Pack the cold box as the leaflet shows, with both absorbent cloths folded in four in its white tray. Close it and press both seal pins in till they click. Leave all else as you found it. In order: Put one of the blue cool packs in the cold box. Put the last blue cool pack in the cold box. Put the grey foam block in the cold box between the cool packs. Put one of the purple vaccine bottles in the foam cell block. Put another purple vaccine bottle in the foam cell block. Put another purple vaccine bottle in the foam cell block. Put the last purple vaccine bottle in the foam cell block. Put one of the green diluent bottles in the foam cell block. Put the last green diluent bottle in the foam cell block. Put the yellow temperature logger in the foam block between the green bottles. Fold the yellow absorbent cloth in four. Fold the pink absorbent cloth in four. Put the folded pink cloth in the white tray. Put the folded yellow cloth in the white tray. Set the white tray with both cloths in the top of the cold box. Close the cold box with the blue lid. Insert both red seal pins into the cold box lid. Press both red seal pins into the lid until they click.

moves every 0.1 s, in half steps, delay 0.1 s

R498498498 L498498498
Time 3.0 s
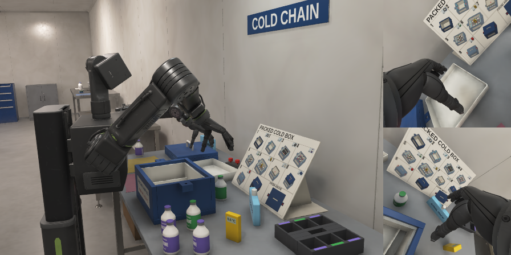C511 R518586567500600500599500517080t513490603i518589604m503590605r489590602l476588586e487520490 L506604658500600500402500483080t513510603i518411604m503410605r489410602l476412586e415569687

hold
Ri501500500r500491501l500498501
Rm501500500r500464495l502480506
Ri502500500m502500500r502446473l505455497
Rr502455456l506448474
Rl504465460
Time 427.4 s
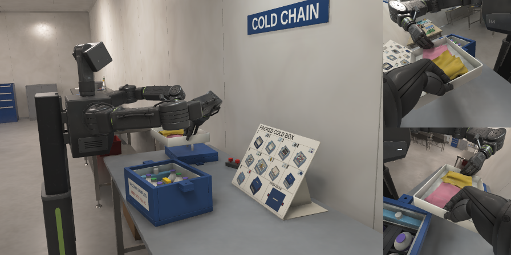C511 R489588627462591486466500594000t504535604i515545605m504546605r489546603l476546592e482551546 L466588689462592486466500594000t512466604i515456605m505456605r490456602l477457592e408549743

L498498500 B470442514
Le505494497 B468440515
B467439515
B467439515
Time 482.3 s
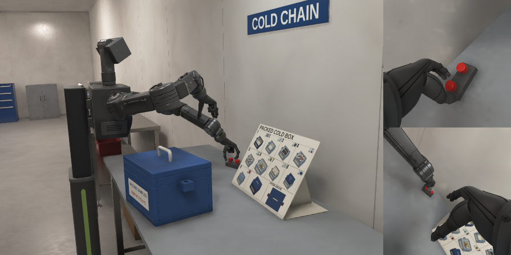C511 R514572660500600500576500565080t512490603i520588605m506590606r492534555l482532551e473539573 L545637716500600501404500471044t513489605i520432605m506432605r492466556l482467550e461565745

hold
hold
Lt500497500i500503500m500503500
Lt500495500i500505500m500505500
Li500505500
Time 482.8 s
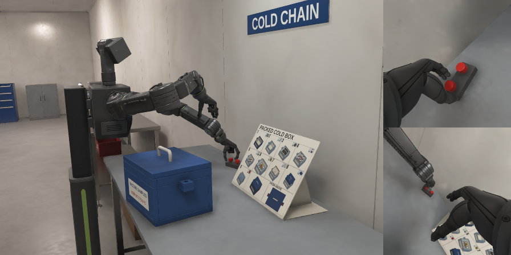C511 R514572660500600500576500565080t512490603i520588605m506590606r492534555l482532551e473539573 L545637716500600501404500471041t513488605i520434606m506433605r492466556l482467550e461566745

Lt500496500i500505500m500505500
Lt500496500i500506500m500505500
Lt500496500i500506500m500505500
Lt500496500i500506500m500505500
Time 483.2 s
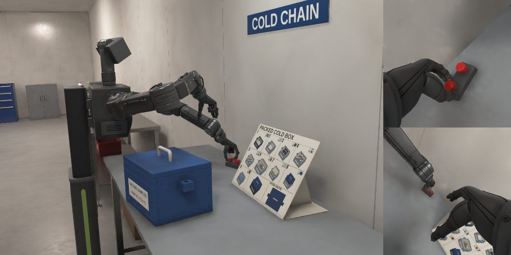C511 R514572660500600500576500565080t512490603i520588605m506590606r492534555l482532551e473539573 L545637716500600501404500471030t513483605i520440606m505440605r492466556l482467550e461566745

Lt500496500i500506500m500505500
Lt500496500i500506500m500505500
Lt500495500i500506500m500505500
Lt499500500i500506500m500505500
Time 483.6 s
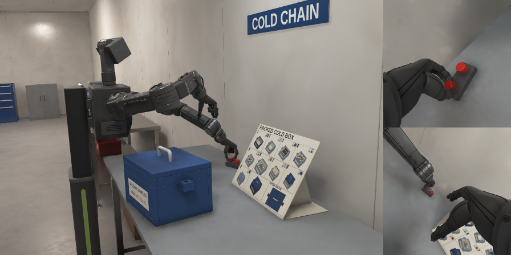C511 R514572660500600500576500565080t512490603i520588605m506590606r492534555l482532551e473539573 L545637716500600501404500471020t513479605i520447606m505445605r492466556l482467550e461566745

Lt500496499i500503499m500501499r500500499
Lt501488497i499505498m500503498r500500498l500500498
Lt502480494i499506497m499505497r500500497
Lt502480494i498508497m499507497
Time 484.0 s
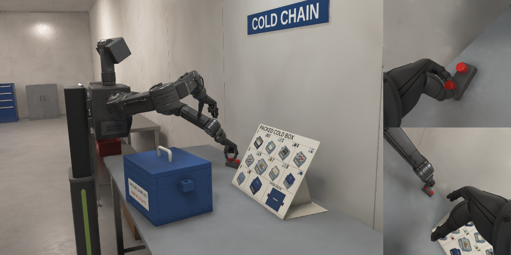C511 R514572660500600500576500565080t512490603i520588605m506590606r492534555l482532551e473539573 L545637716500600501404500471018t513478605i520449606m506447605r492466555l482467549e461566745

Lt502481494i498510497m499509497r500500498l501500498
Lr500500498
Lr500500498l501500498
Lr500500498l500500498
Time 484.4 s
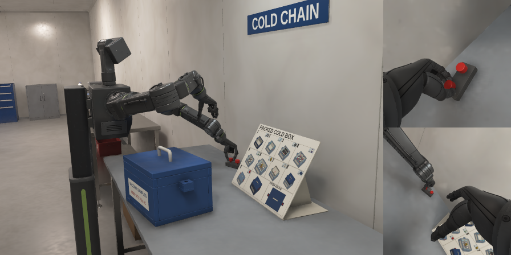C511 R514572660500600500576500565080t512490603i520588605m506590606r492534555l482532551e473539573 L545637716500600501404500471016t513477604i520449606m505447605r492466552l483467547e461566745

hold
Lr500500498l500500498
L496496501
L496494501
L496490501r500499498l500499499
L498486502
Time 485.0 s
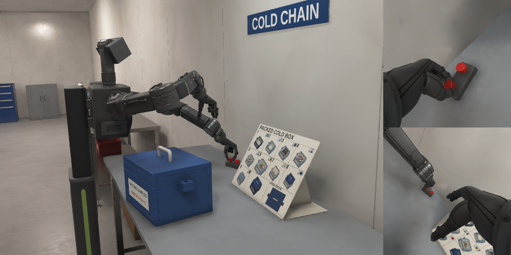C511 R514572660500600500576500565080t512490603i520588605m506590606r492534555l482532551e473539573 L545637716500600501404500471016t513477604i520449606m505447605r492467549l482467544e461565745

L498482502
L498480502
L496478501
L496476501
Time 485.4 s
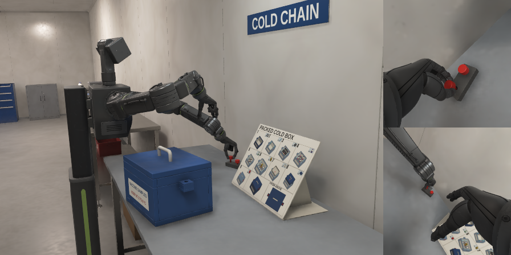C511 R514572660500600500576500565080t512490603i520588605m506590606r492534555l482532551e473539573 L545634716500600501404500471016t513477604i520449606m505447605r492466548l482466544e461564746

L496472501
L498468502
L498470500
L498474502
